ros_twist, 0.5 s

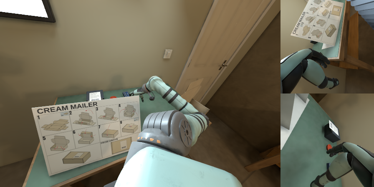R 220 -572 120, 3 -18 -98, 99 13 1, 79, tips 13 -7 104, 18 85 106, 3 85 105. L 438 135 114, 22 -8 -97, -1 100 -9, 41, tips 12 -12 105, 18 -67 105, 3 -66 105. Base. Head -72 36. Camera 91 -83 570, 17 -77 -61, -94 -32 13

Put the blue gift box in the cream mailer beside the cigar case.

right_twist: {linear: {x: 0.151, y: -0.127, z: -0.067}, angular: {x: -0.03, y: 0.00, z: 0.76}}
right_gripper: {position: 0.079}
right_thumb: {thumb_x: 0.000, thumb_y: 0.000, thumb_z: 0.000}
right_index: {index_x: 0.000, index_y: 0.000, index_z: 0.000}
right_middle: {middle_x: 0.000, middle_y: 0.000, middle_z: 0.000}
left_twist: {linear: {x: 0.000, y: -0.001, z: 0.000}, angular: {x: 0.00, y: 0.00, z: 0.00}}
left_gripper: {position: 0.042}
left_thumb: {thumb_x: 0.000, thumb_y: 0.000, thumb_z: 0.000}
left_index: {index_x: 0.000, index_y: 0.000, index_z: 0.000}
left_middle: {middle_x: 0.000, middle_y: 0.000, middle_z: 0.000}
cmd_vel: {linear: {x: 0.000, y: 0.000}, angular: {z: 0.000}}
head: {pan: 0.00, tilt: 0.00}
